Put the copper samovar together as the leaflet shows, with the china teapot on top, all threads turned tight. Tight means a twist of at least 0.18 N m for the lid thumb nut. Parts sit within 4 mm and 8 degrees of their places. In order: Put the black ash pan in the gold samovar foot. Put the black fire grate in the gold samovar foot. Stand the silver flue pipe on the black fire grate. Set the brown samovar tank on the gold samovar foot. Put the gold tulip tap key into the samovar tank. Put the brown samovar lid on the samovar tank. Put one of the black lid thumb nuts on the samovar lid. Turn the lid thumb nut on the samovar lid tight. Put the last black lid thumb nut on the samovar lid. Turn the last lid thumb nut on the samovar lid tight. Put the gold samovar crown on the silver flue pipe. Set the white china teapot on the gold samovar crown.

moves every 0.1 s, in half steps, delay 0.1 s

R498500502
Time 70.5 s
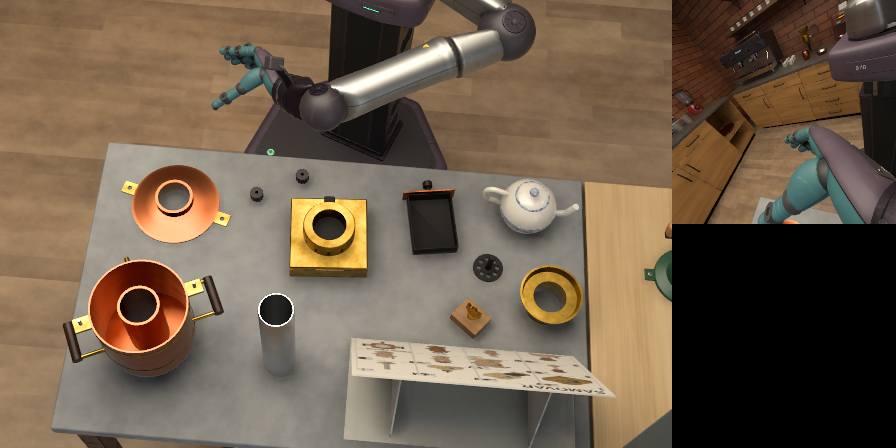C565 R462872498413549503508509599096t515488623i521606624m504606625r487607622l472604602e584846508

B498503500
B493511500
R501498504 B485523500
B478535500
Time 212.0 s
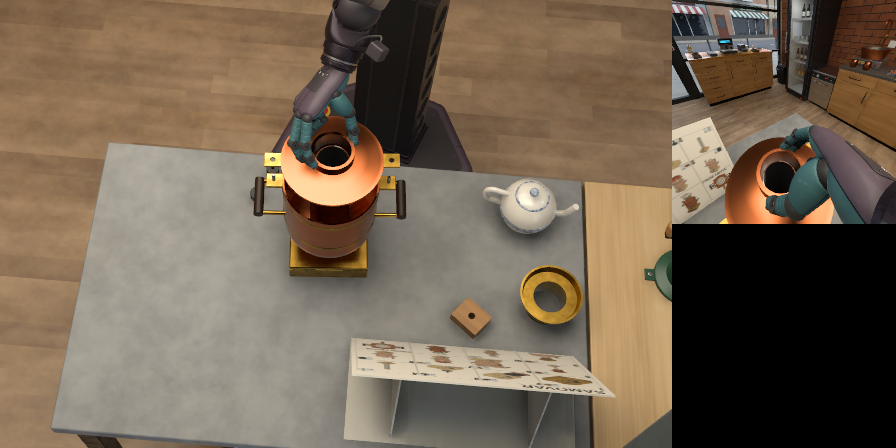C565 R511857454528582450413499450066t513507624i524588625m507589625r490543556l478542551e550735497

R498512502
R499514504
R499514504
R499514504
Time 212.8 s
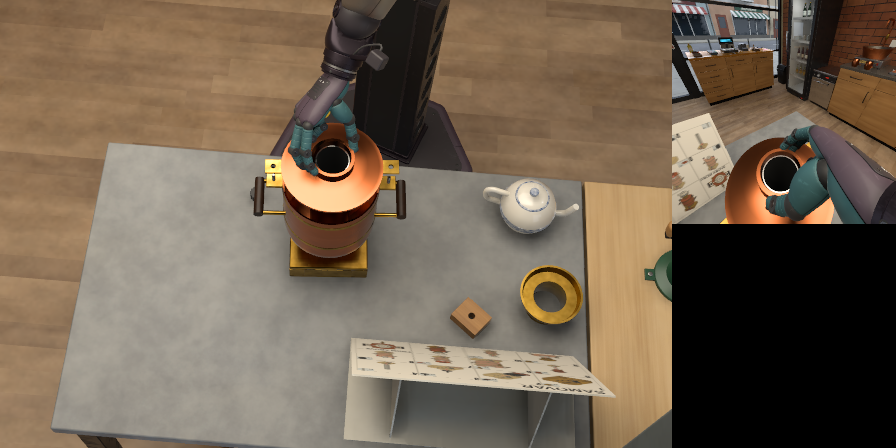C565 R511862454528582450414499450066t513507624i524588625m507589625r490543556l478542551e550740493

R499514504
R499514504
R499514504
R499514504
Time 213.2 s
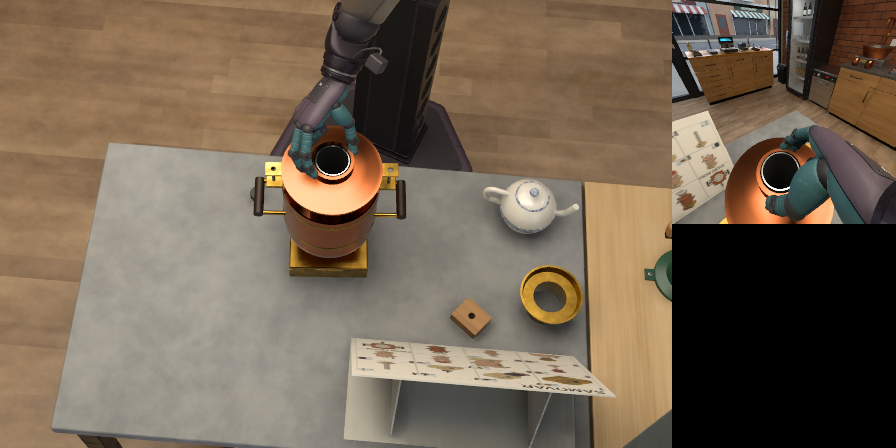C565 R511865454528582450414499450066t513507624i524588625m507589625r489543556l478542551e550743491

R499512504
R499514504e508518488
R498514502
R498514502
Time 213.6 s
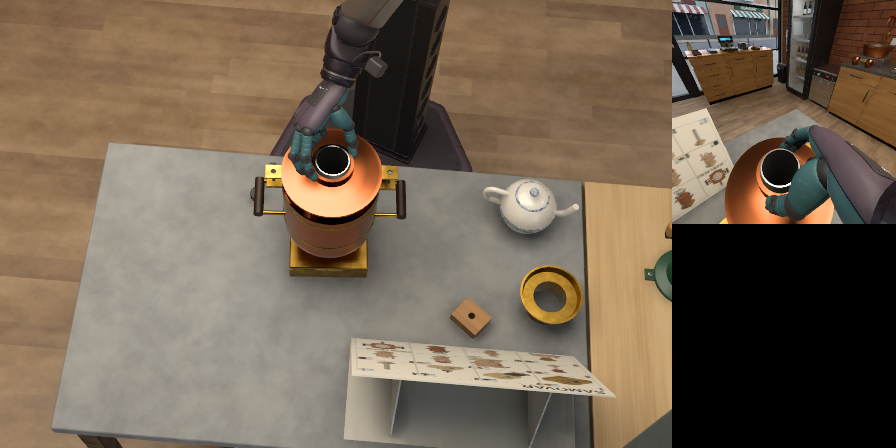C565 R511867454528582450414499450066t513507624i524588625m507589625r489543556l478542551e550746489

R500512502500500500500
R499514504
R499512504
R499514504
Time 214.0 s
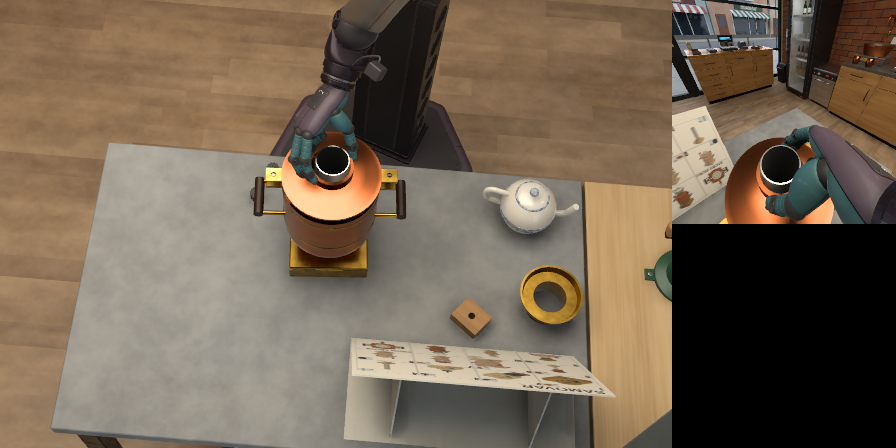C565 R511870454528582451414499450066t513507624i524588625m507589625r489543556l478542551e551748487

R499514504
R499514504
R498514502
R498514502
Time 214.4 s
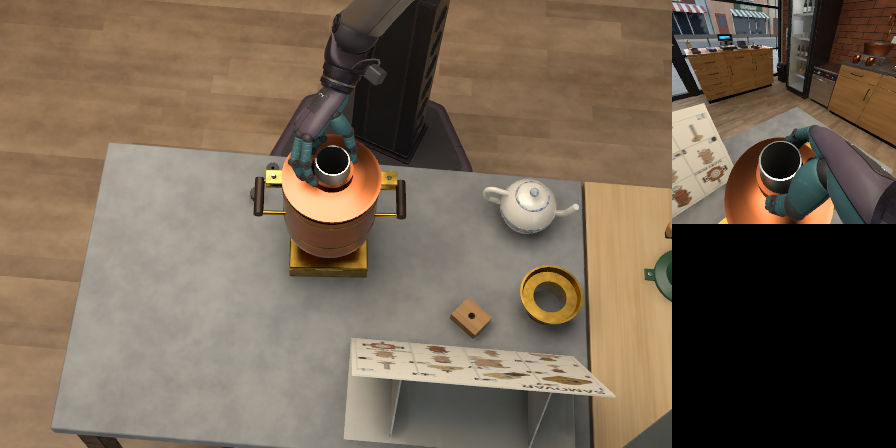C565 R511872454528582451414499450066t514507624i524588625m507589625r489543556l478542551e551752485

R498514502
R498514502
R499512504
R499496504
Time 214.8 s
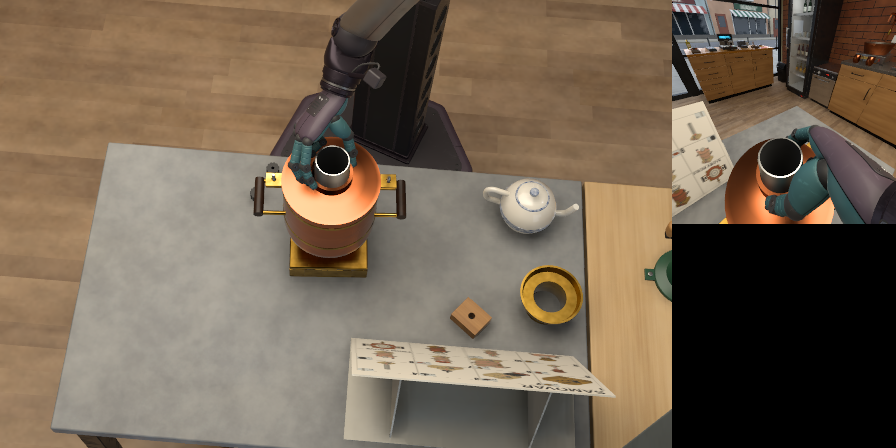C565 R511874454528582450414498450066t514507624i524588625m507589625r489543556l478542551e551754484

R500496502
hold
hold
hold
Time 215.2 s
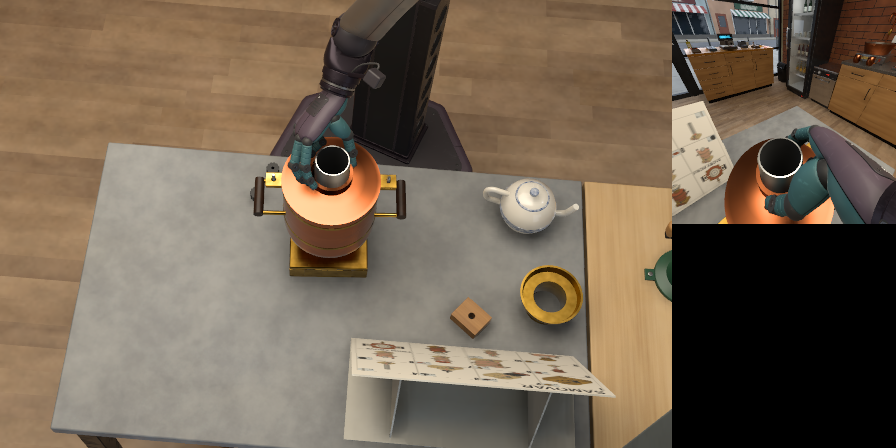C565 R511874454528583451414499450066t514507624i524588625m507589625r489543556l478542551e550753484

hold
Rt503527497i499486500m500488499
R499498504t501506500i500497500m500497500
Rt500498500i500501500m500501500
Rt500497500i500503500m500503500
Rt500493499i500506500m500506500r500500501l500500501
Rt501485499i500512500m500515500r500499504l500499504
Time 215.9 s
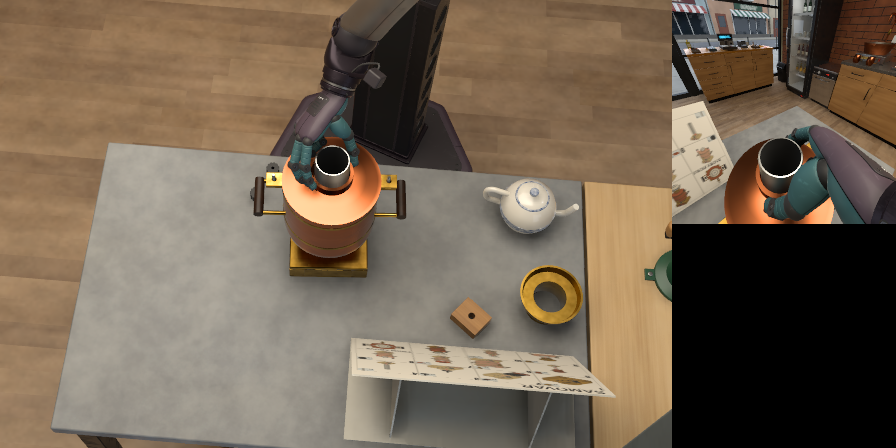C565 R511874454528582451414499450072t514503624i524591625m507591625r490543556l478542551e550753484

Rt501490500i500509500m500510500r501497505l500499503
Rt501496500i500503500m500502500r500498506l501498505
Rt500503501i500498500r500500504l500500503
Rr500500504l500500503
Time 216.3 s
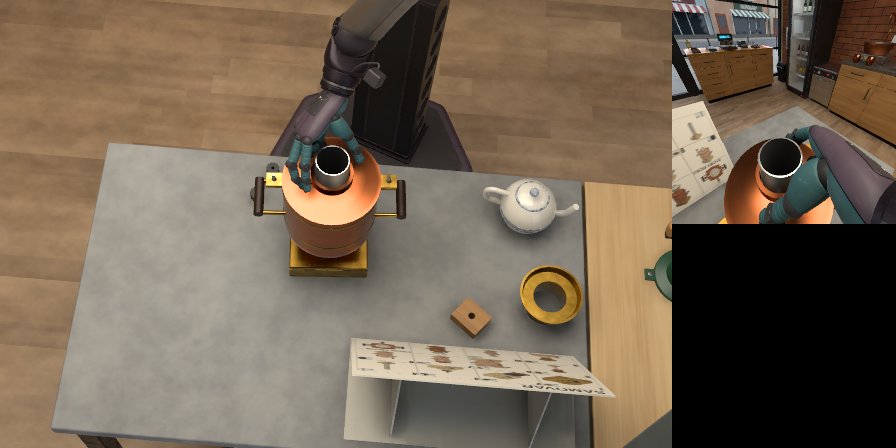C565 R511874454528582451414499450091t515494624i524599625m507600625r490540562l478540556e550753484

Rr500500502l500500502
Rt500501500r500500502
Rr500500502
Rl501500501
hold
R499494504
R497480509l500499501
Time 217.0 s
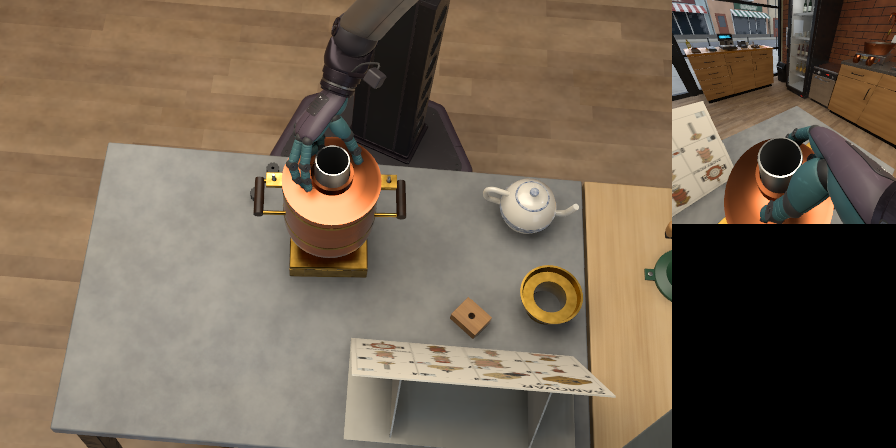C565 R511874454528582451414499450088t515495624i524598625m507599625r490540566l479540559e550753484

R494462513
R489442520
R488432524
R488432522e492432548
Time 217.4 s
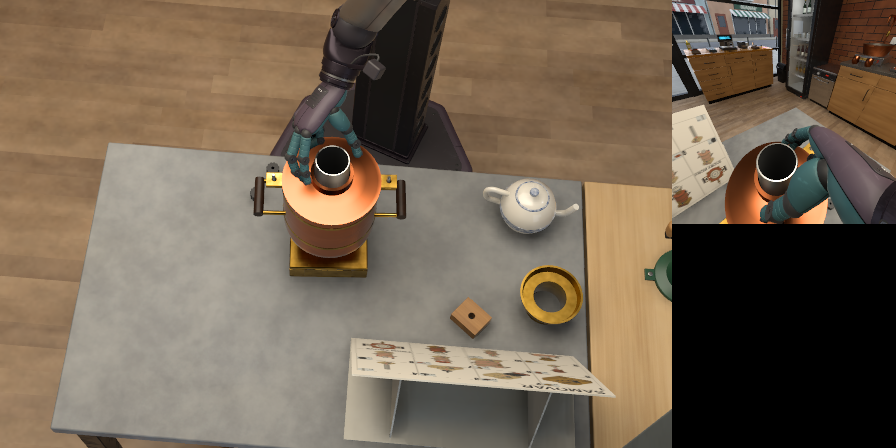C565 R510869455528583451414499450088t515495624i524598625m507599625r490540566l478539560e550749487

R489444520
R494462513
R495480509
hold
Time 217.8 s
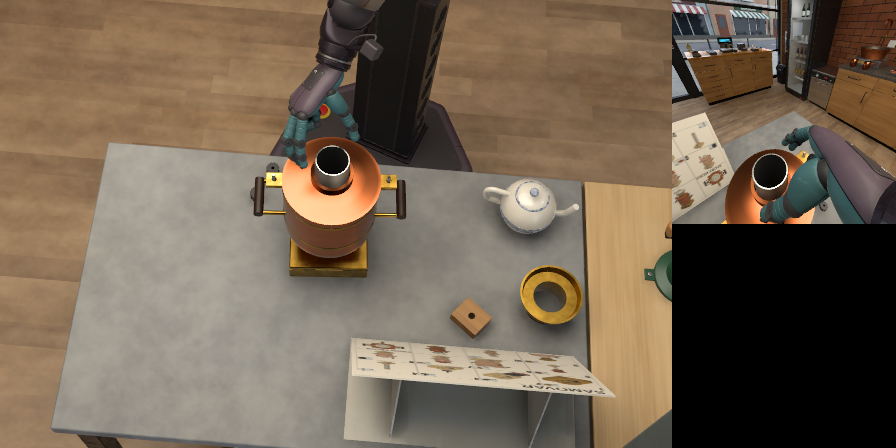C565 R508860458527582451414499450088t515495624i524598625m507599625r490540566l478539560e548739493

hold
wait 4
Rt500499500i498502500m499491499
Rt500496500i495504500m498470490
Rt500494499i493506499m498452470
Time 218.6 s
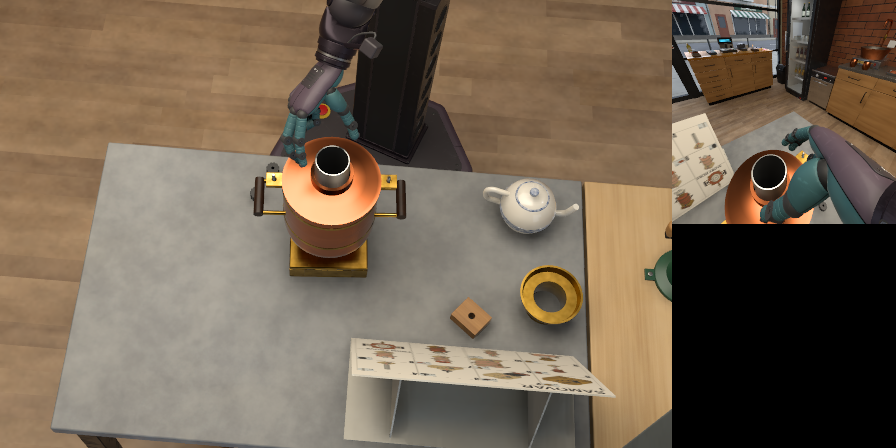C565 R508860458528582451414499450088t515495624i524599625m507597625r490540566l478539560e548738494

Rt500494499i493505499m500457456
Ri498503499
Ri497501499m500492480
Rm501499491
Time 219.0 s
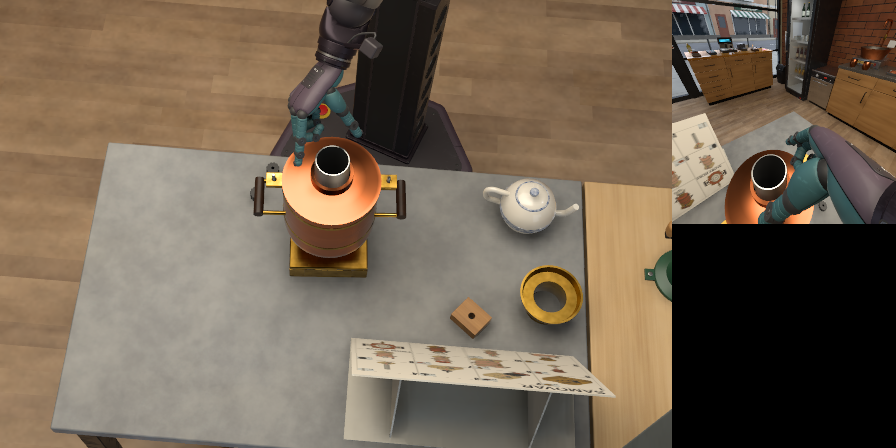C565 R508860458528582451414499450072t515488623i516605624m505545584r490540566l478539560e548738494

Rm501500495
Ri500501500m501500497
hold
Rt500502501i500498501
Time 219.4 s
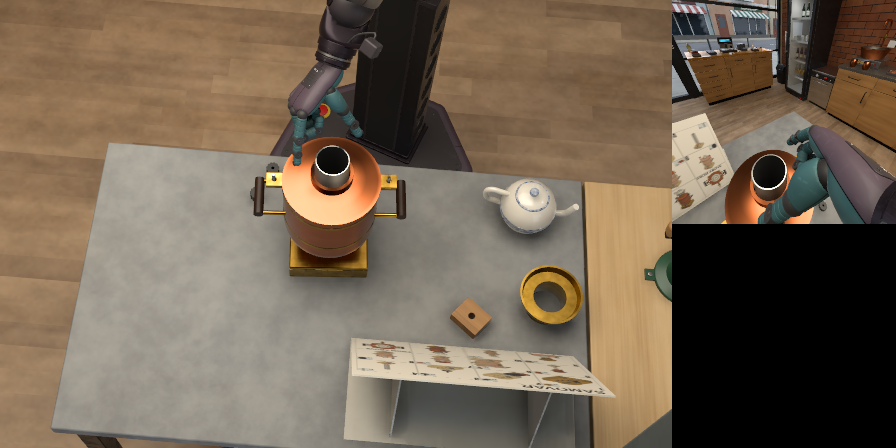C565 R508860458528582451414499450072t515488623i515606624m506544575r490540566l478539560e548738494

R494502509502496502500t500516501i500488502
R485508519507490505500
R468520540510482508500t500512501i500486501
R450534564515474514500i500489499
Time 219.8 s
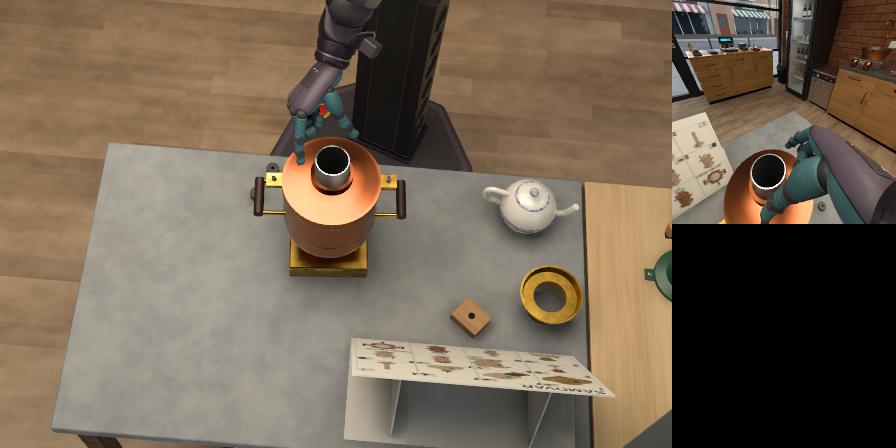C565 R508861459528583452414499448056t515498624i515596626m506544574r490540566l478539560e547739494

R434546585517468515500t500506499i500489500e430558449
R426554596519462517500t500500498i500489500e419574443
R423558603519460517500t500506499i500494500e411588443
R423562603522460519500t500508500i500495500e410598449
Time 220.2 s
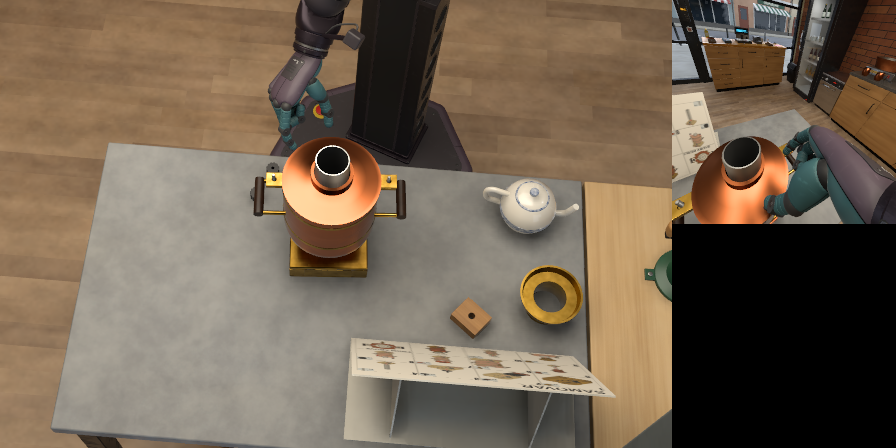C565 R499867469527589463423497436041t515507625i515582626m506544574r490540566l478539560e538746487

R428570598520460519500t500510500i500496500e416610450
R436582588520460521500t500499500i500498500
R450596572518458521500t501507499i501488498m500500499r500500499l501500499
R461610556518458523500t500503500i500499500m499500500r500500499l501500500
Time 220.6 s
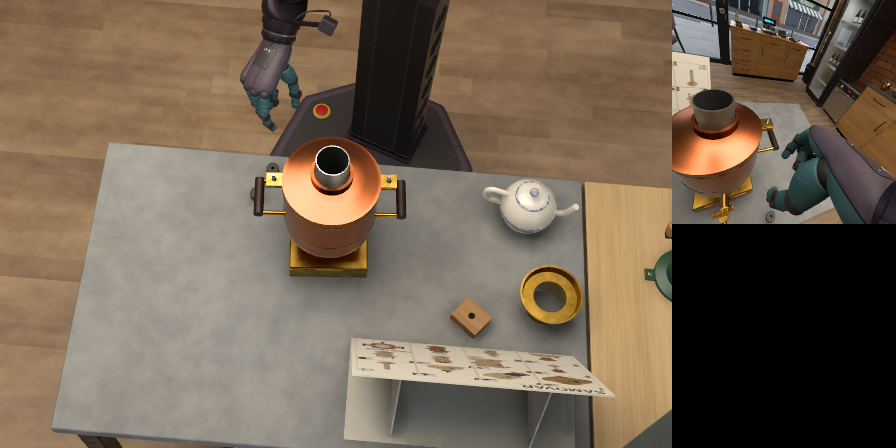C565 R488877484524595478439497421031t515514625i515576626m506544574r490540566l478539560e525762479

R476622537514460524500m499500500r500499500e477648472
R488634522513460526500t499501500m500500501r500500501e498650476
R496642511513460526500t500501500
R503646504511462527500e521644492
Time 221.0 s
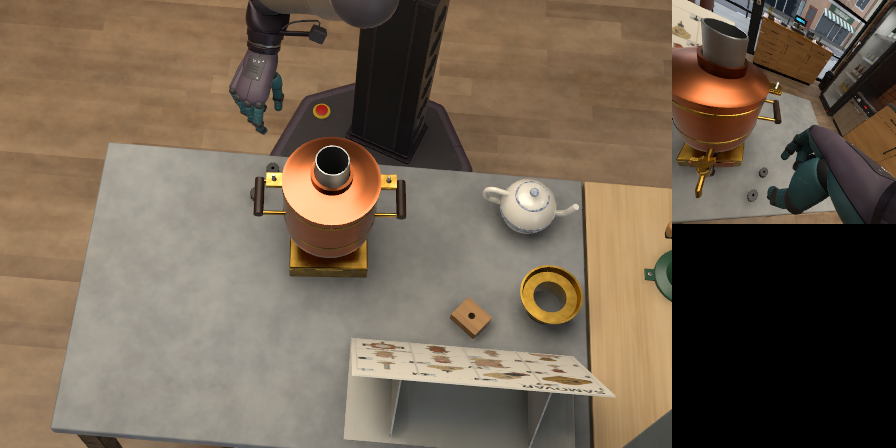C565 R482895491515598491458498409027t515517625i515575625m506544574r490540566l479539559e520783474

R502640502510466523500e526634499
R505632503507472519500
R503612504507480515500
R503586504504488510500
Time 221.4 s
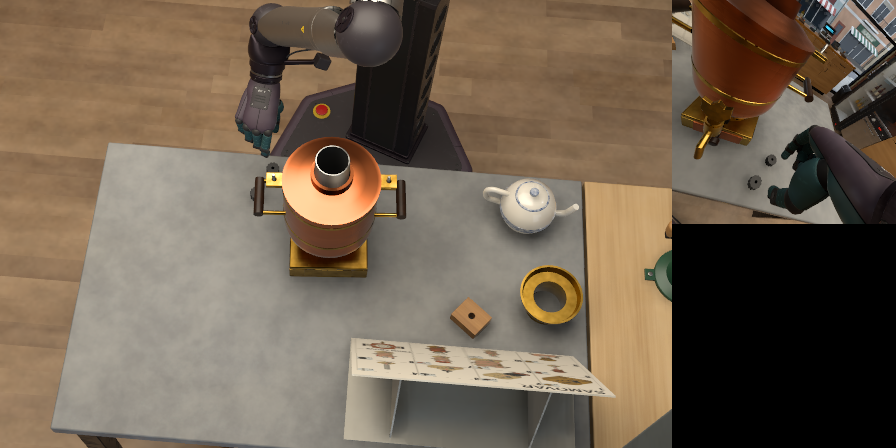C565 R482917492504600498476499403026t515518625i515575626m506544575r490540567l479539560e523804473

R500556502
R500530502
hold
hold
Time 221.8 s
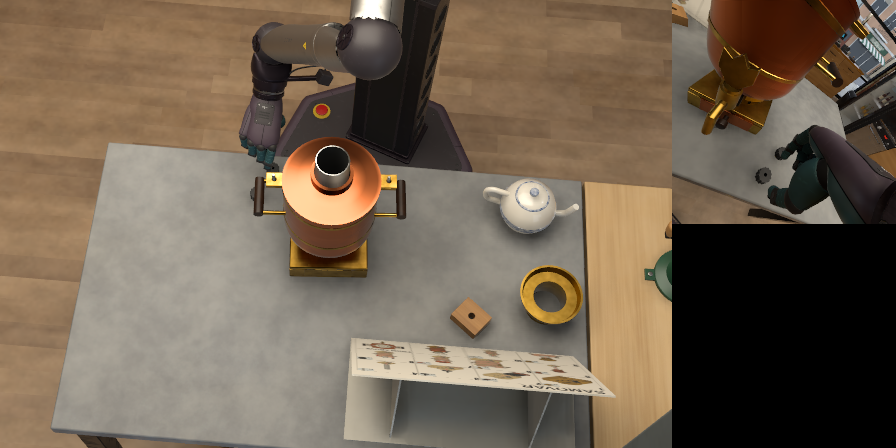C565 R482928492500600500481500402026t515518625i515575626m506544575r490540567l479539560e523813475

hold
R498502502
R498516500
R500534500498498500500
